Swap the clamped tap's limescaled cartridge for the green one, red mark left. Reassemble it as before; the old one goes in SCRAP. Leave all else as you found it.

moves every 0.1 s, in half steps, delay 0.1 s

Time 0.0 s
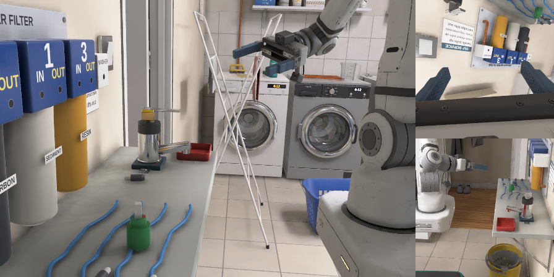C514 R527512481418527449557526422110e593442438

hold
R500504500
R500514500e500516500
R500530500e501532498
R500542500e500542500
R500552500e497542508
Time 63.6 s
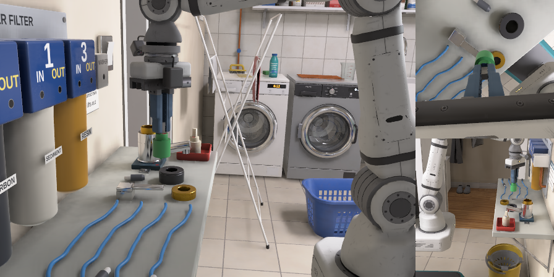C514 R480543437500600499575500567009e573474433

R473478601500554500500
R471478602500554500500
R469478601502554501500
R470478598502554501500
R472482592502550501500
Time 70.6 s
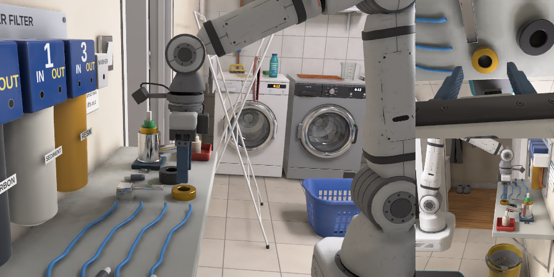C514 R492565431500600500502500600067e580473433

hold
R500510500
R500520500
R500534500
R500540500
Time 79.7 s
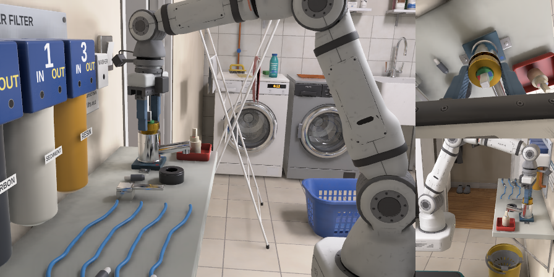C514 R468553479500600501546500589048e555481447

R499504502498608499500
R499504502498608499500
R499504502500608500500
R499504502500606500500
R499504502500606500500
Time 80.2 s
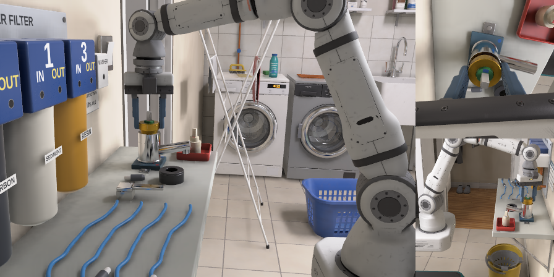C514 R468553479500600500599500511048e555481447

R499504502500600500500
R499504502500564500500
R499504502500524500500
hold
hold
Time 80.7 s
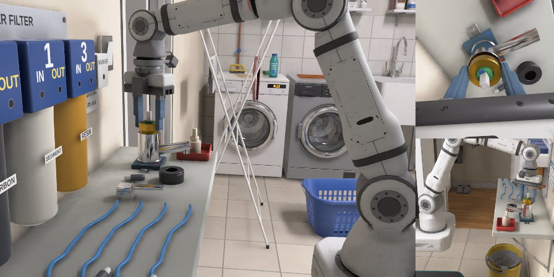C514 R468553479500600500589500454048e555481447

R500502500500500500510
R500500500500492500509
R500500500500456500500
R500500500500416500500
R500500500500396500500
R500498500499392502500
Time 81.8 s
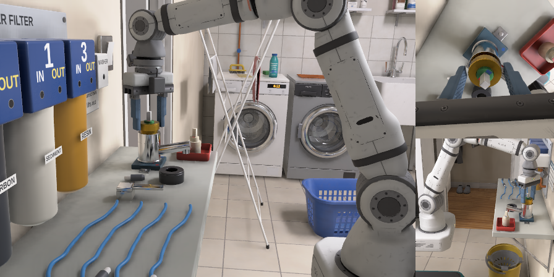C514 R468553479500600500568500573057e555481447

R500500500502394501500
R500500500500394500500
R500500500500392500500
R500500500500392500500
R500500500500394500500
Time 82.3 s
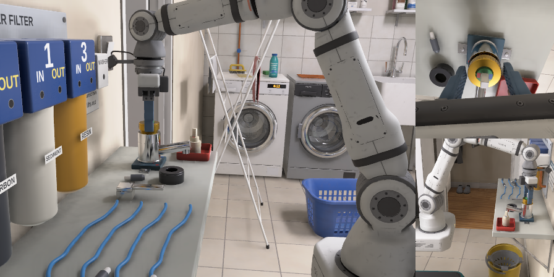C514 R468553479500600500476500597057e555481447

R500500500500394500500
R500500500500392500500
R500498500500392500500
R500500500500394500500
R500500500499394502500
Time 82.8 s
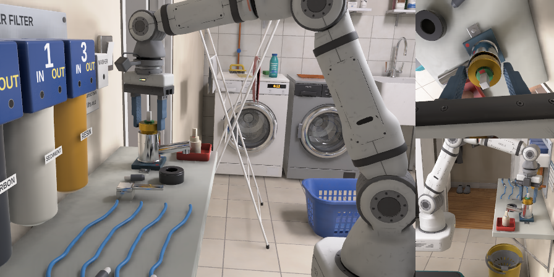C514 R468553479500600500406500534057e555481447

R500500500499400502500
R502498501500436500500
R500500500502476501500
R500500500
R500500500500500500460
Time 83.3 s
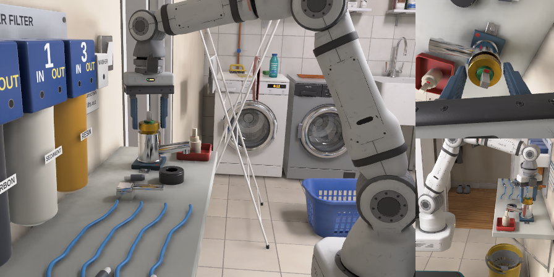C514 R468553479500600500405500467057e555481447

R500500500500500500460
R500500500500500500460
R500498500500500500460
R500498500500500500490
R500498500500500500490
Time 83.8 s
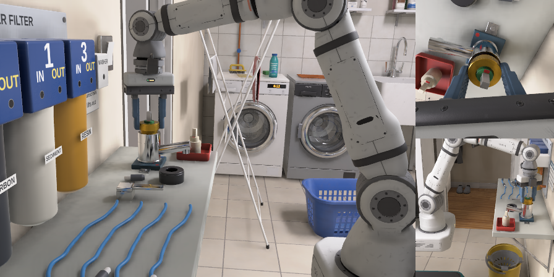C514 R468553479500600500406500467048e555481447

R500498500500508500490
R500498500500544500500
R500498500500584500500
R500500500500604500500
R500500500500606500500
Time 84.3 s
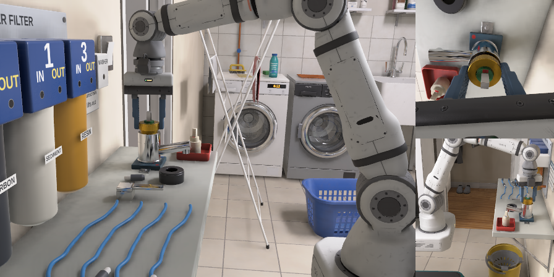C514 R468553479500600500400500498047e555481447

R500500500498606499500
R500500500498608499500
R500500500500608500500
R500500500500608500500
R500500500500608500500
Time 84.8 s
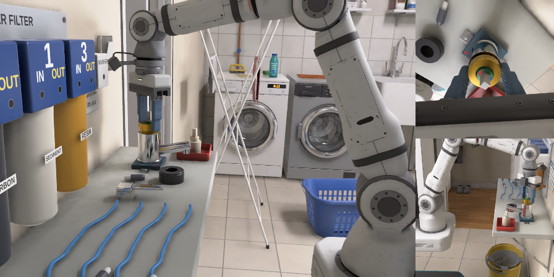C514 R468553479500600500451500587047e555480447

R500500500500606500500
R500500500498606499500
R499502502498608499500
R499502502498608499500
R499502502498608499500
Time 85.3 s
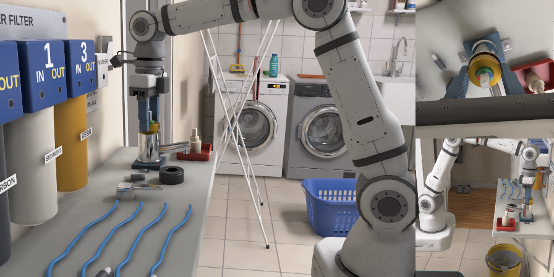C514 R468553479500600500537500593047e555481447

R499502502500608500500
R499502502500606500500
R499502502500606500500
R499502502500608500500
R499502502500608500500
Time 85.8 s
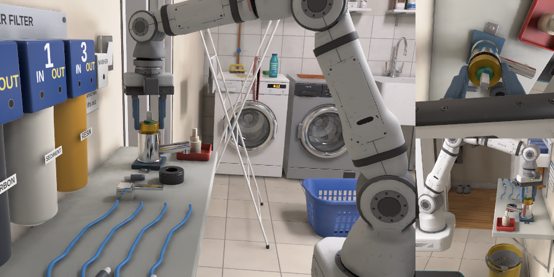C514 R468553479500600500599500511047e555481447

R499502502500600500500
R499502502500564500500
hold
hold
R499502502500500500500
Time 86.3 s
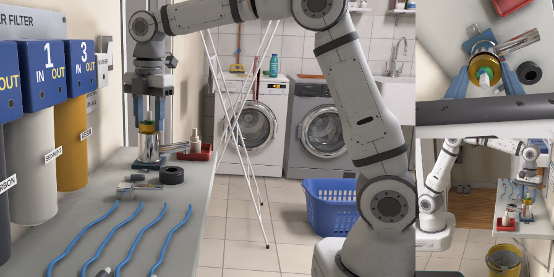C514 R468553479500600500589500455047e555481447

hold
R499502502500500500510
R499500502500498500509
R500498500500492500500
R502496501500456500500
R502498501500416500500
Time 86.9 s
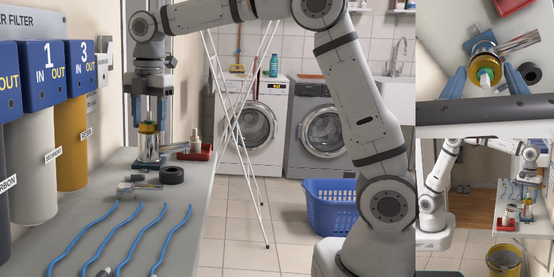C514 R468553479500600500591500459056e555481447

R500500500500396500500
R501500498500392500500
R500500500500392500500
R500500500500394500500
R500500500500394500500
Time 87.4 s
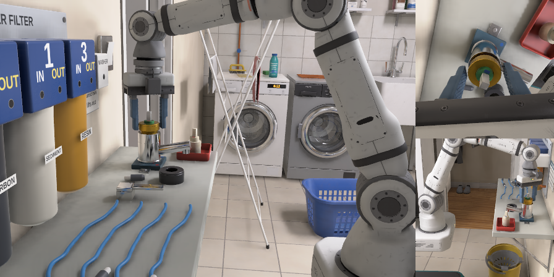C514 R468553479500600500586500551056e555481447

R500498500500392500500
R500498500500392500500
R500500500500394500500
R500500500500394500500
R500500500500392500500
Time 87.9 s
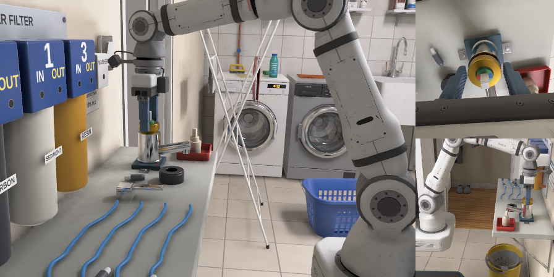C514 R468553479500600500496500600056e555481447

R500500500500392500500
R500500500500394500500
R500500500500394500500
R500500500500392500500
R500498500500392500500
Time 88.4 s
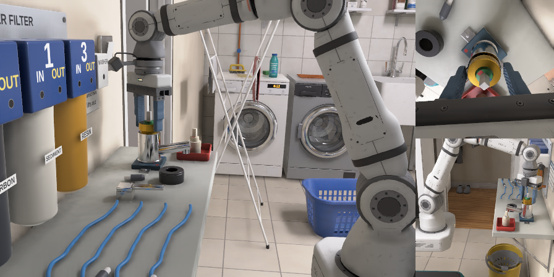C514 R468553479500600500420500560056e555481447

R502498501499394502500
R502500501499394502500
R500500500500400500500
R498500499500436500500
R500500500500476500500
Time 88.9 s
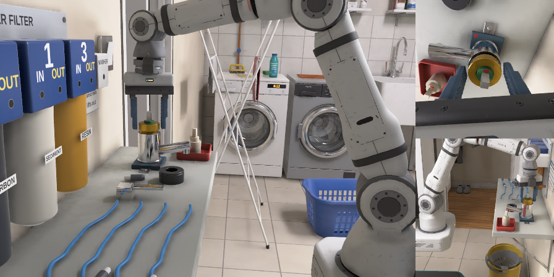C514 R468553479500600500404500472056e555481447

hold
R500500500500500500460
R500500500500500500460
R500498500500500500460
R500498500500500500460
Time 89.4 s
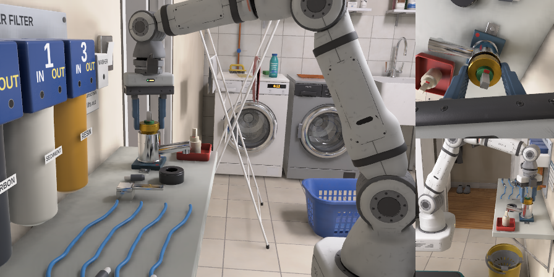C514 R468553479500600500406500467048e555481447

R500498500500508500490
R500498500500544500490
R500500500500584500490
R500500500500604500500
R500500500500606500500
